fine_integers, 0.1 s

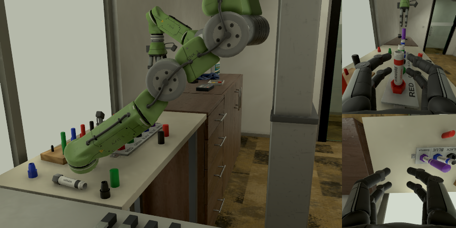R 442 -371 206, 0 0 -100, 0 100 0, 35, tips 18 -26 147, 18 26 146, -18 26 146, -18 -26 146. L 432 42 83, 11 -99 0, -99 -11 0, 33, tips 18 25 147, 18 -24 147, -18 -24 147, -18 25 146. Base. Camera -81 947 398, 32 -91 -25, -94 -33 -2
44164,-37083,20571,-3,-31405,-9,3524,1843,-2565,14656,1842,2559,14640,-1842,2559,14639,-1842,-2559,14640,43199,4187,8297,12908,-11586,12824,3314,1843,2478,14671,1842,-2437,14652,-1842,-2443,14670,-1842,2466,14618,0,0,0

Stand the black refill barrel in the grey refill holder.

44158,-37072,20575,-3,-31399,-13,3569,1843,-2561,14715,1842,2644,14707,-1842,2644,14707,-1842,-2644,14708,43219,4280,8334,12914,-11589,12828,3378,1843,2480,14680,1842,-2519,14651,-1842,-2449,14664,-1842,2499,14612,19,-8,-1
